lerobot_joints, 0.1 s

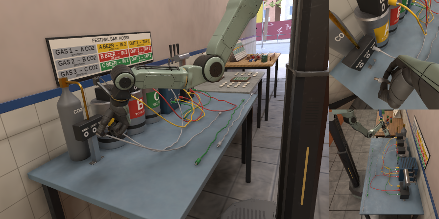R joints -42 30 70 -20 -89 148, 631 389 960, 47 47 -75, -1 -85 -53, 1, tips 22 42 128, 25 69 130, 8 55 75, -14 52 67. Torso joints 788. Base. Camera 130 1064 1309, 32 -90 -31, -95 -31 -9
{"j1.pos": -42.4, "j2.pos": 30.1, "j3.pos": 69.6, "j4.pos": -20.4, "j5.pos": -88.7, "j6.pos": 147.6, "grip.pos": 1, "thumb_x.pos": 22.5, "thumb_y.pos": 41.7, "thumb_z.pos": 127.7, "index_x.pos": 25.1, "index_y.pos": 69.1, "index_z.pos": 130.0, "middle_x.pos": 8.2, "middle_y.pos": 54.6, "middle_z.pos": 75.1, "ring_x.pos": -13.7, "ring_y.pos": 51.6, "ring_z.pos": 66.6, "t1.pos": 788.0, "forward.pos": 0.0, "left.pos": 0.0, "turn_left.pos": 0.0}

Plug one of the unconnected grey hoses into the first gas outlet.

{"j1.pos": -39.2, "j2.pos": 34.8, "j3.pos": 61.2, "j4.pos": -17.3, "j5.pos": -86.9, "j6.pos": 152.2, "grip.pos": 0, "thumb_x.pos": 26.2, "thumb_y.pos": 62.5, "thumb_z.pos": 115.9, "index_x.pos": 29.1, "index_y.pos": 49.2, "index_z.pos": 118.2, "middle_x.pos": 8.2, "middle_y.pos": 54.6, "middle_z.pos": 75.0, "ring_x.pos": -13.7, "ring_y.pos": 51.5, "ring_z.pos": 66.6, "t1.pos": 788.0, "forward.pos": -0.1, "left.pos": 0.0, "turn_left.pos": 0.0}
